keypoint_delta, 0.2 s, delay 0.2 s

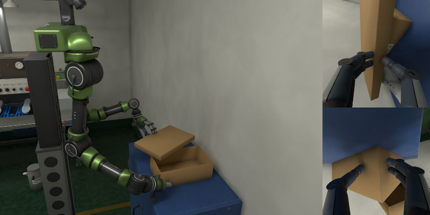R 26 856 1068, 25 50 83, -96 -1 29, 52, tips 0 -36 145, 12 31 147, -12 34 146. L -35 727 1373, 68 39 -62, -29 92 26, 17, tips 0 21 144, 12 -13 146, -12 -13 146. Camera 1803, 1 37 93, 100 -2 0

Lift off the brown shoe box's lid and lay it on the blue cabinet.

R500500500i500500500m500500500 L423502488541487553536514565t500480492i500514494m500516493
